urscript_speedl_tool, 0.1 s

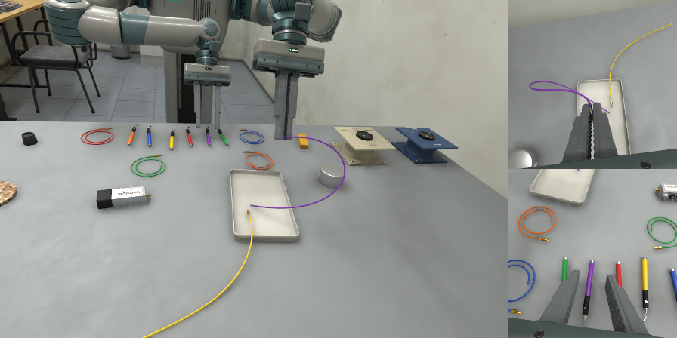R -83 380 765, 12 83 -55, -98 0 -21, 42. L 91 251 502, 6 87 -49, -98 -5 -19, 5. Camera 427, 8 56 83, 99 -13 0

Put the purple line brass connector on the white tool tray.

speedl(in_tool([0.064, 0.105, -0.106, 0.00, 0.00, 0.00]), a=5) # right
rq_move(150) # right
speedl(in_tool([-0.150, 0.019, 0.161, 0.02, 0.02, 0.00]), a=5) # left
rq_move(255) # left
